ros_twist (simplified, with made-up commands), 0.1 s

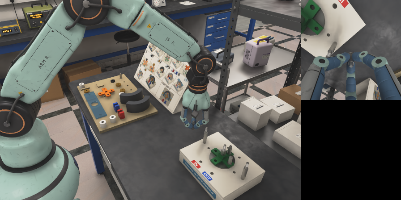R 433 -316 142, 0 0 -100, -3 100 0, 6, tips 0 -11 146, 10 5 146, -10 6 146. Base. Camera -112 -650 691, 58 58 -58, 70 -72 -3

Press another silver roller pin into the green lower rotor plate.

twist: {linear: {x: -0.062, y: -0.227, z: 0.001}, angular: {x: 0.07, y: -0.03, z: 0.42}}
gripper: {position: 0.000}
thumb: {thumb_x: 0.000, thumb_y: 0.000, thumb_z: 0.000}
index: {index_x: -0.010, index_y: 0.000, index_z: -0.010}
middle: {middle_x: 0.000, middle_y: 0.000, middle_z: 0.000}
cmd_vel: {linear: {x: 0.000, y: 0.000}, angular: {z: 0.00}}
